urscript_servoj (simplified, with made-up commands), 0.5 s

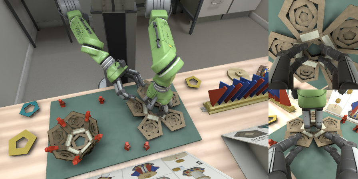R joints -25 -21 25 87 48 -50 60, 475 97 77, 50 67 -54, 80 -60 0, 56, tips 18 -36 146, 18 36 146, -18 36 147, -18 -36 147. L joints -2 -1 53 39 36 -110 91, 538 181 39, 0 0 -100, -60 -80 0, 26, tips 18 21 147, 18 -21 147, -18 -20 147, -18 21 147. Torso joints 830. Base. Camera 858 62 609, -59 4 -80, 6 100 1
right: servoj([-0.4407, -0.3616, 0.4396, 1.5152, 0.8393, -0.8755, 1.0521])
right: rq_move(141)
right: set_thumb([0.018, -0.036, 0.146])
right: set_index([0.018, 0.036, 0.146])
right: set_middle([-0.018, 0.036, 0.147])
right: set_ring([-0.018, -0.036, 0.147])
left: servoj([-0.0363, -0.0189, 0.9257, 0.6775, 0.6248, -1.9251, 1.5837])
left: rq_move(203)
left: set_thumb([0.018, 0.021, 0.147])
left: set_index([0.018, -0.021, 0.147])
left: set_middle([-0.018, -0.020, 0.147])
left: set_ring([-0.018, 0.021, 0.147])
set_torso([0.830])
set_base([0.000, 0.000, 0.0000])

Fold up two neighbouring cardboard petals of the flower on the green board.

right: servoj([-0.4516, -0.3473, 0.4460, 1.5372, 0.8903, -0.8227, 1.0109])
right: rq_move(142)
right: set_thumb([0.018, -0.035, 0.147])
right: set_index([0.018, 0.036, 0.147])
right: set_middle([-0.018, 0.037, 0.147])
right: set_ring([-0.018, -0.037, 0.147])
left: servoj([-0.0377, -0.0161, 0.9169, 0.6741, 0.6196, -1.9181, 1.5816])
left: rq_move(177)
left: set_thumb([0.019, 0.029, 0.149])
left: set_index([0.018, -0.026, 0.147])
left: set_middle([-0.018, -0.028, 0.149])
left: set_ring([-0.018, 0.027, 0.148])
set_base([0.000, 0.000, -0.0002])
